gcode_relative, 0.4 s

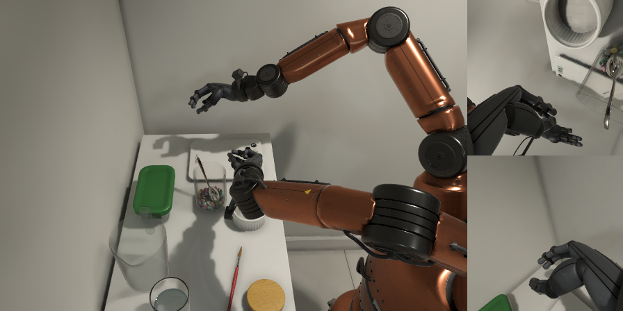R 638 -383 200, 76 46 -45, 49 -87 -6, 26, tips 13 21 104, 20 59 105, 5 60 105, -8 34 55. L 542 -214 170, 59 -79 -14, 78 53 33, 0, tips 11 -32 103, 20 -43 106, 5 -44 106, -8 -35 52. Camera 561 525 851, -2 -74 -68, -100 3 0

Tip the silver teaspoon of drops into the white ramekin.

T1 G91 G1 X-3.3 Y29.7 Z-12.1 A2.5 B10.0 C8.3 S22.7
T1 M100 (thumb) -0.4 -5.9 2.3
T1 M100 (index) 0.8 1.6 0.6
T1 M100 (middle) 0.0 1.0 1.6
T1 M100 (ring) 0.0 -0.1 1.5
T2 G91 G1 X-14.2 Y21.4 Z-1.5 A-0.3 B2.5 C0.3 S30.1
T2 M100 (thumb) 0.9 8.7 0.2
T2 M100 (index) -0.8 -9.8 -1.2
T2 M100 (middle) 0.0 -9.6 -0.7
T2 M100 (ring) 0.0 0.3 2.1
